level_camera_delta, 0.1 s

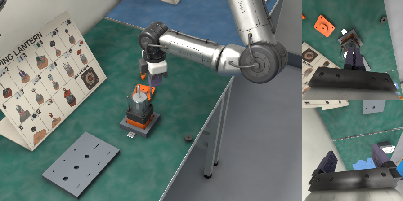R -445 657 725, 0 100 0, 88 0 -47, 94. L 4 866 971, 1 100 0, 30 0 -95, 4. Base. Camera 1046, -1 70 71, 100 1 0

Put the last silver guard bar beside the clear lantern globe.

R500500500 L500522500500500500497 B500500500
